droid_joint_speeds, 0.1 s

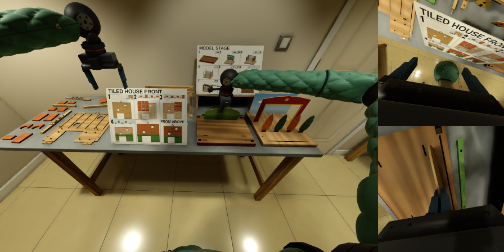R joints 100 52 -103 108 -93 79 -27, 780 -266 82, 13 -2 -99, 98 -12 13, 3. L joints 114 56 -96 112 -72 98 -123, 687 275 298, 0 0 -100, 0 -100 0, 110. Torso joints 554. Base. Camera 146 -8 518, 75 -7 -65, -9 -100 0

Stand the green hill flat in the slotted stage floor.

[-0.04, -0.10, 0.02, -0.24, 0.26, 0.15, -0.18, 1.00, 0.00, 0.00, 0.00, 0.00, 0.00, 0.00, 0.00, 0.00, 0.000, 0.000, 0.000, 0.00]
